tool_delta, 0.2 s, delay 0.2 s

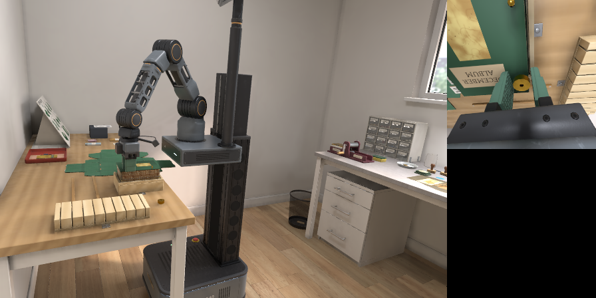R -340 357 1080, 0 100 0, 54 0 -84, 30. Base. Camera 460, 2 23 97, 100 -8 0

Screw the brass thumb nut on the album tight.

R500501499500500462470
